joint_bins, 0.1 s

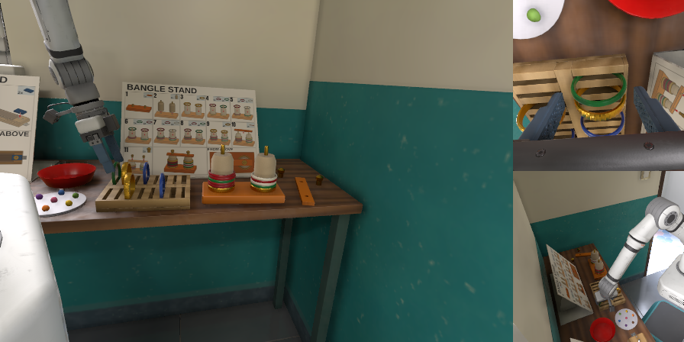R joints -65 43 105 -31 37 119, 345 445 76, 27 -15 -95, 48 88 -1, 77. Torso joints 489. Base. Camera 164 -290 302, 64 70 -32, 75 -66 7

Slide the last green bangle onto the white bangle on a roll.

128 131 128 126 125 131 179 128 128 128 128
